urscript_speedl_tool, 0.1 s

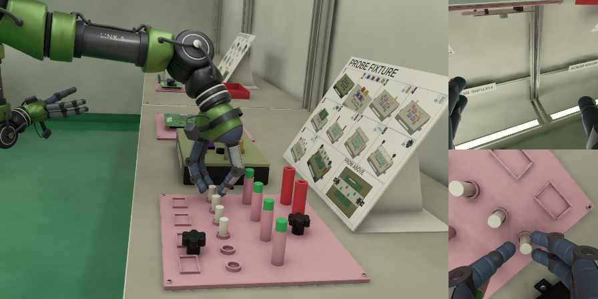R 0 293 763, -1 100 1, -86 -1 52, 17, tips 0 -18 145, 12 17 146, -12 17 146. L -413 246 1277, 86 -31 41, -47 -13 87, 126, tips 0 75 145, 12 -74 147, -12 -74 147. Base. Camera 325, 2 28 96, 100 -6 0

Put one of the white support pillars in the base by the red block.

speedl(in_tool([0.000, 0.000, 0.000, 0.00, 0.00, 0.00]), a=5) # right
rq_move(224) # right
set_thumb([0.000, 0.025, 0.000]) # right
set_index([0.000, -0.025, 0.000]) # right
set_middle([0.000, -0.020, 0.000]) # right
speedl(in_tool([0.000, 0.000, 0.000, 0.00, 0.00, 0.00]), a=5) # left
rq_move(0) # left
set_thumb([0.000, 0.000, 0.000]) # left
set_index([0.000, 0.000, 0.000]) # left
set_middle([0.000, 0.000, 0.000]) # left
set_base([0.000, 0.000, 0.00])
